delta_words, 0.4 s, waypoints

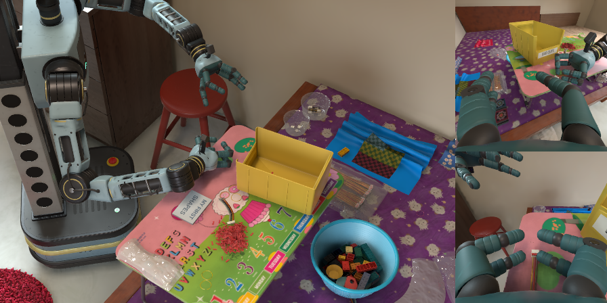R -22 1503 1370, 50 29 82, 85 0 -52, 15, tips 19 -16 109, 19 16 109, -19 16 109, -19 -16 109. L -11 1420 1517, 51 34 -79, -84 0 -54, 64, tips 19 14 131, 19 -66 131, -19 -66 131, -19 67 131. Camera 2259, 0 75 67, 100 0 0

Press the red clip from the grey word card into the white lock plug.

R left 1 up 23 near 1 tipaway 1 tipright 1 open 14t500493500i500507500m500507500r500493500 L right 0 tipaway 0 open 35t500550500i500502500m500502500r500497500
